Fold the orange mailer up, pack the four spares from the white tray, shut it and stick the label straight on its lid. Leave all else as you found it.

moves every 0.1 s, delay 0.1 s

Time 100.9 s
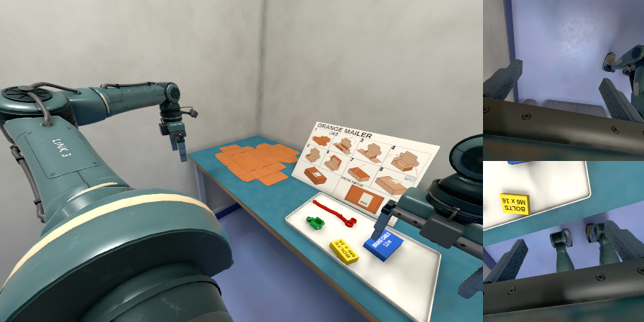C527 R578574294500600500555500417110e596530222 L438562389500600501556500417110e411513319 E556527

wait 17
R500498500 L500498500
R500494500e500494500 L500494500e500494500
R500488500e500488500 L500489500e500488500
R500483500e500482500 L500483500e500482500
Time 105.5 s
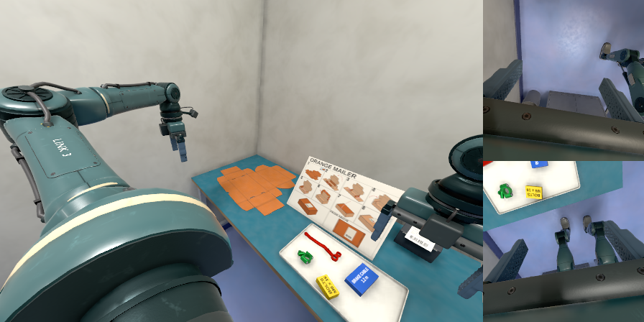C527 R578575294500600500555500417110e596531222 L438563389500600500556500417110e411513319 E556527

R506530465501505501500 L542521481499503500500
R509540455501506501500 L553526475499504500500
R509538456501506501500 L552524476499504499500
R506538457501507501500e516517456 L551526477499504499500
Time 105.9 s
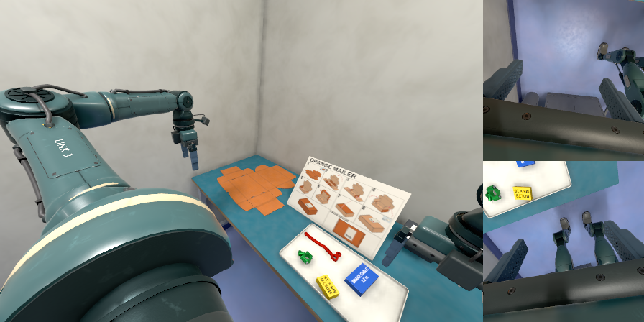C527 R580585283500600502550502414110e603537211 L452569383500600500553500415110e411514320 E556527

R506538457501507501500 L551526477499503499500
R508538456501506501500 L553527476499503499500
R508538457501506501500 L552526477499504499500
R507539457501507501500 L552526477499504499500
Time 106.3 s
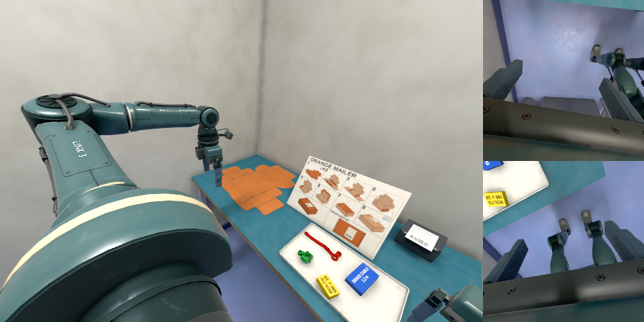C527 R583600264499600504542504409110e608544192 L474580373501600499549498413110e415518327 E556527

R507538457501506501500 L551525477499504499500
R508538457501506501500 L552526477499504499500
R507535460501506500500 L552526477499504499500
R504522475501504500500 L551526477499503499500
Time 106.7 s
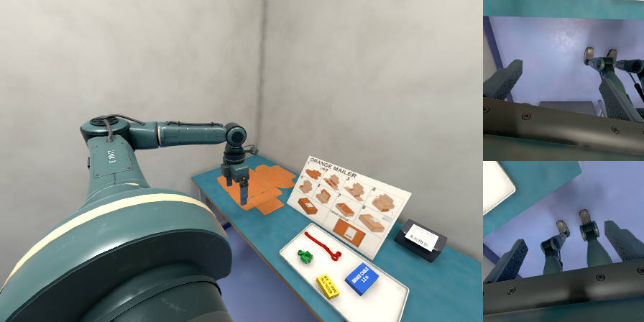C527 R585617246498600506533506406110e608552172 L495591363501600497543497410110e424531340 E556527

R501508490 L552526477499503500500e545568521
L552526477500504500500e550561514
R501500500 L553526477500504499500
L552526476499504499500
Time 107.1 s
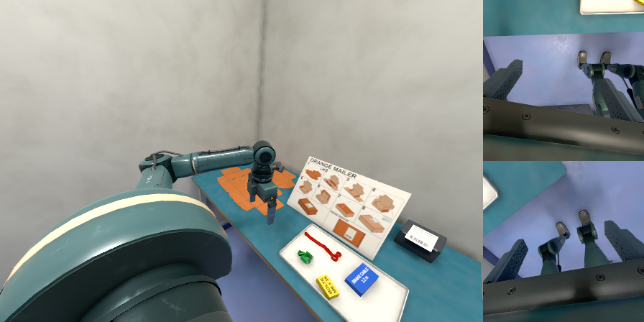C527 R586623240498600507530507405110e607555165 L516602354501600496539496408110e442559348 E556527

L552525476499504499500
L551526476499504499500
L551526477499504499500
L552526477499504499500
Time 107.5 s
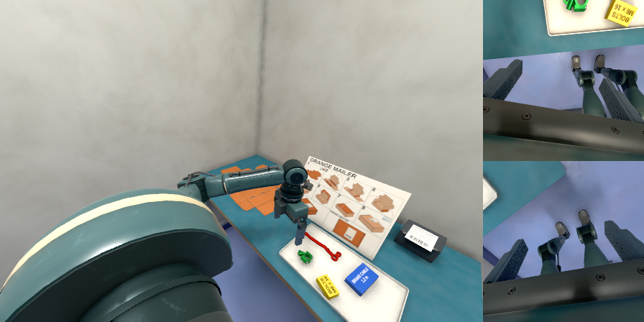C527 R586623239498600507530507405110e607555165 L538613344502600494534494406110e464575348 E556527

L549525478500503500500
L531516486500502500500
L511505495500501499500
hold
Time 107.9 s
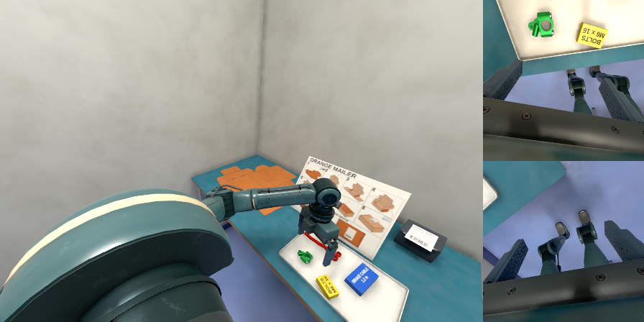C527 R586623240498600507530507405110e606554165 L556623335501600493530493405110e482583343 E556527

hold
hold
hold
hold
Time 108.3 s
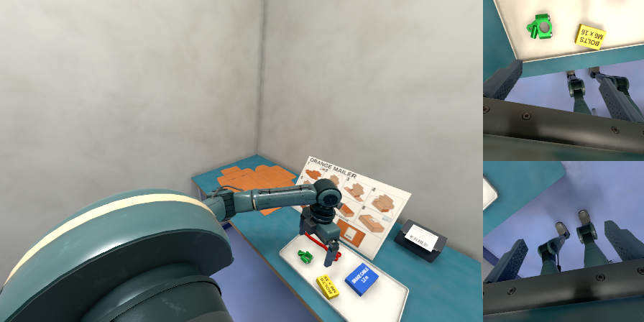C527 R586623240498600507530507405110e606554165 L556623335502600493530493405110e482583343 E556527

R500500501e498511497
Re495521496
Re494524495
Re493524497
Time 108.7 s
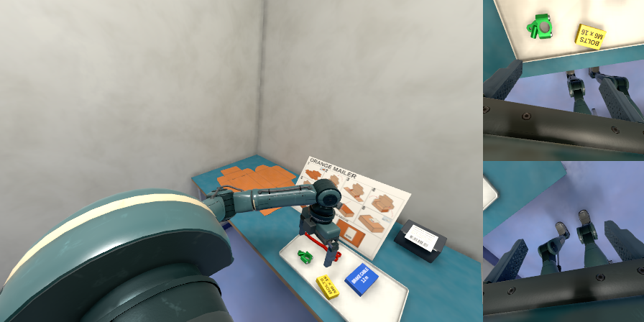C527 R586623240498600507530507405110e606559164 L556623335502600493530493405110e482583343 E556527

Re493523497
Re493520499
L500500500
R500500500
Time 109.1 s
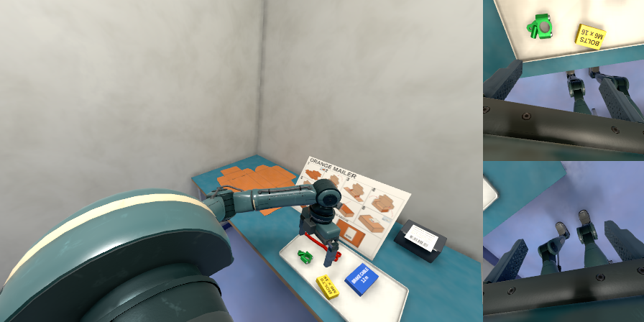C527 R586623240498600507530507405110e603568163 L556623335502600493530493405110e482583343 E556527

hold
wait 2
B501502501
B502505502
B503508503
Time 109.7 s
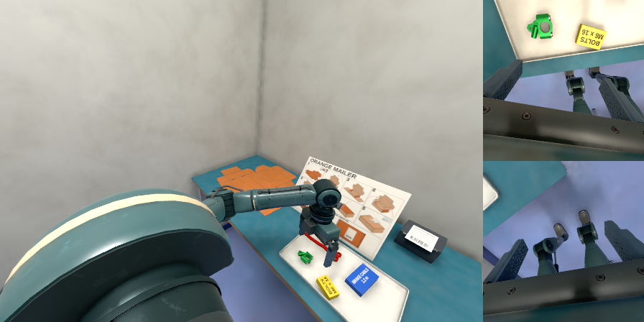C527 R586623240498600507530507405110e602569163 L556623335502600493530493405110e482583343 E556527

B503510504
B504513505
B505516506
B507519507
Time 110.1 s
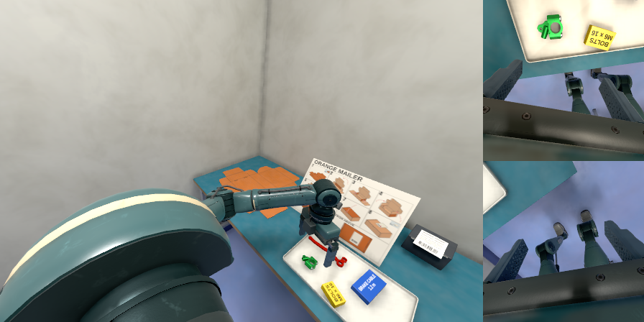C527 R586623240498600507530507405110e603569162 L556623335502600493530493405110e482583342 E556527

B508521508
B508523509
B509526510
B509528511
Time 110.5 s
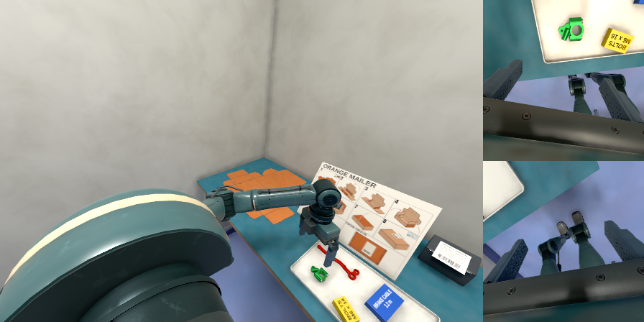C527 R586623240498600507530507405110e602569161 L556623335502600493530493405110e482583341 E556527

B510530512
B511532512
B512534513
B512535514
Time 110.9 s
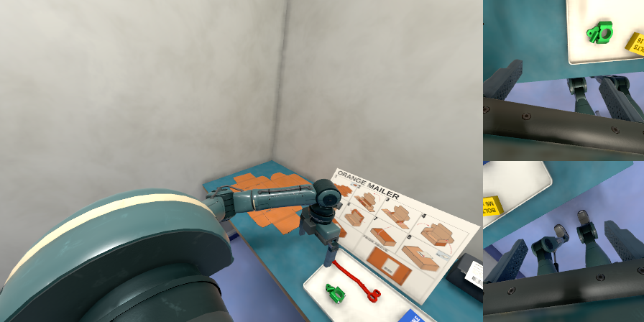C527 R586623240498600507530507405110e603569160 L556623335502600493530493405110e483583341 E556527

B512536514
B513538514
B514540515
B514540516
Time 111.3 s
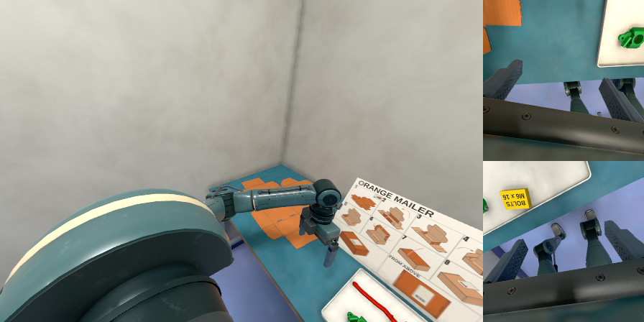C527 R586623240498600507530507405110e603569160 L556623335502600493530493405110e483583341 E556527

B514541516
B514541516
B514542516
B514542516
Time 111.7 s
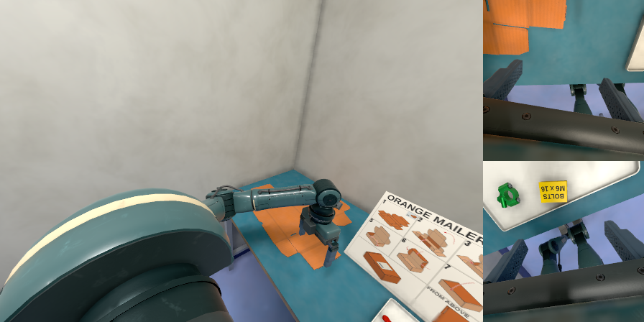C527 R586623240498600507530507405110e603569160 L556623335502600493530493405110e483583341 E556527

B514542516
B514541516
B514541516
B514540516
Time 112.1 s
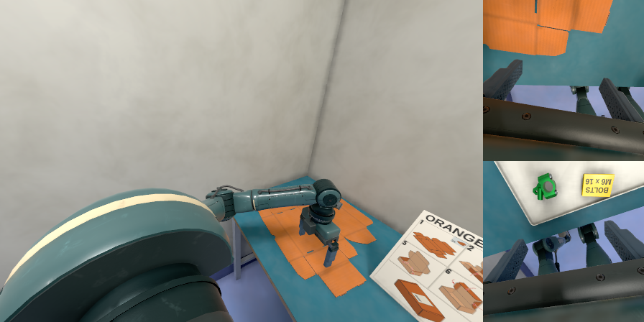C527 R586623240498600507530507405110e603569160 L556623335502600493530493405110e483583340 E556527

B513540516
B513539515
B513538514
B512536514
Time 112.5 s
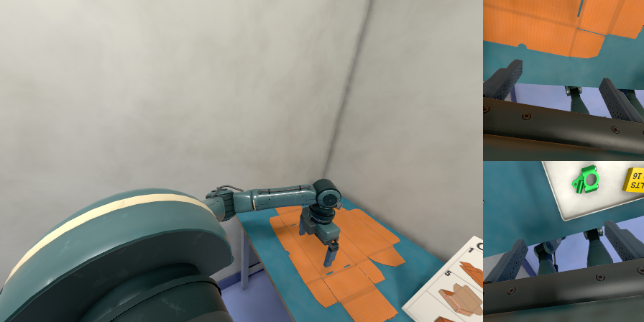C527 R586623240498600507530507405110e603569160 L556623335502600493530493405110e483583341 E556527

B511534513
B511532513
B511531512
B510529511
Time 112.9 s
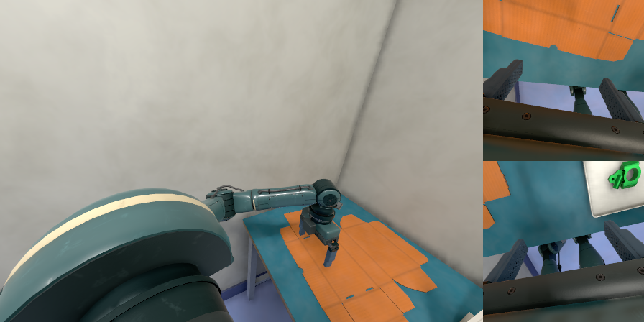C527 R586623240498600507530507405110e603569161 L556623335502600493530493405110e483583341 E556527

B509527510
B508524510
B508522509
B507520507
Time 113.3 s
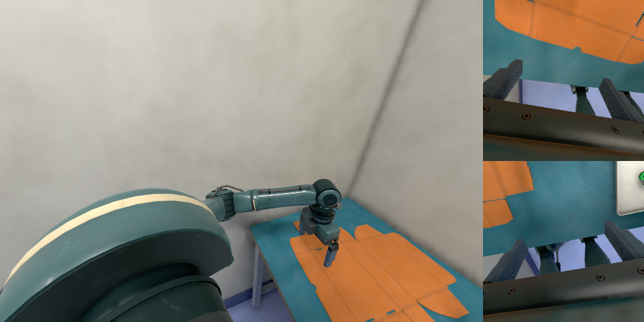C527 R586623240498600507530507405110e603569161 L556623335502600493530493405110e482583341 E556527

B506517506
B505515506
B504512505
B503509504
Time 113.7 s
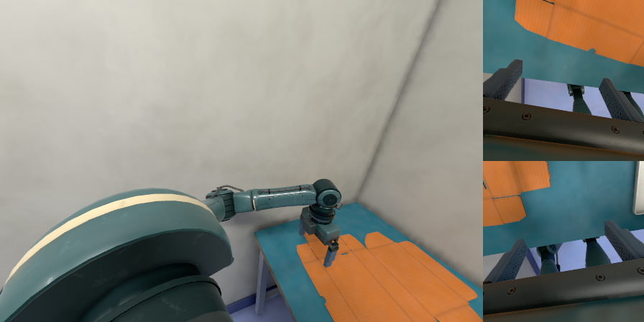C527 R586623240498600507530507405110e603569162 L556623335502600493530493405110e482583342 E556527

B502506502
hold
hold
hold
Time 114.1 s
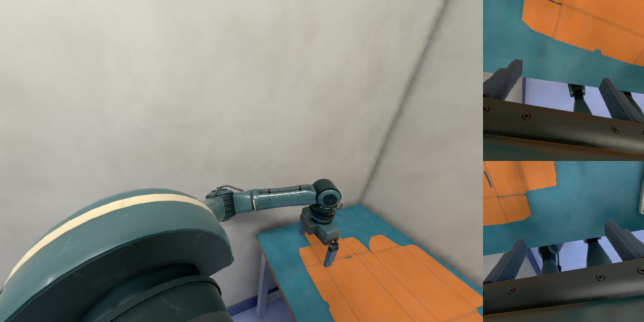C527 R586623240498600507530507405110e603569163 L556623335502600493530493405110e482583343 E556527

E492502
E471508
E438516
E403526
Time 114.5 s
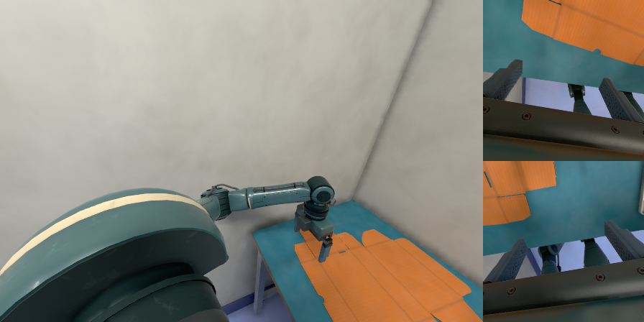C528 R586623245498600507536507407110e606568169 L550623338503600493535493407110e475582342 E553528

E376533
E361537
E361537
E376533
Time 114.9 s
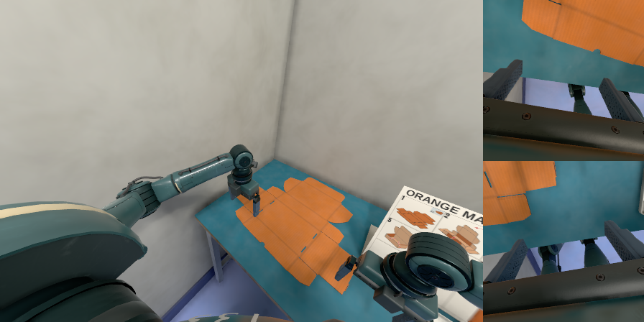C535 R565620287495600505576507436110e620565231 L489620352505600495576493435110e422579319 E524536

E404525
E441515
hold
hold
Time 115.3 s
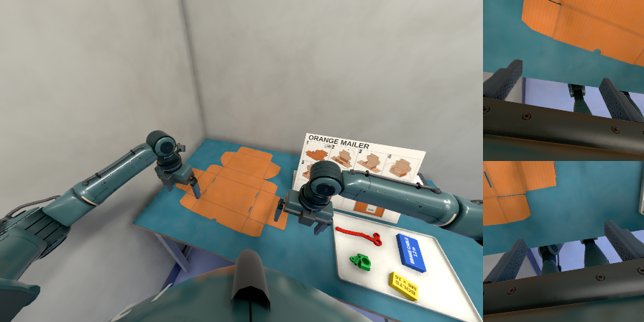C541 R537617311493600502595507470110e609563279 L442617341507600498595493469110e393577285 E501542

hold
hold
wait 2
R486520509500502500460 L491520513500502500460
R472540518500504500460 L483540527500503500460
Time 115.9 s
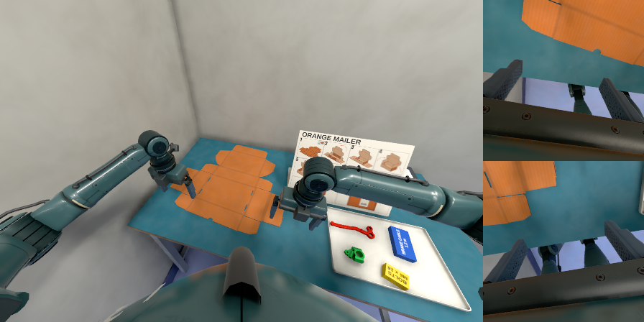C541 R535617312493600502596507472110e608563282 L440617340507600498596493471110e392577282 E500542

R464552522499504500460 L477551534500504500460
R464551522500504500460 L478550534500504500460
R464550521501505500460 L478549533501504500460
R466548520501505500467 L480547531501503501464
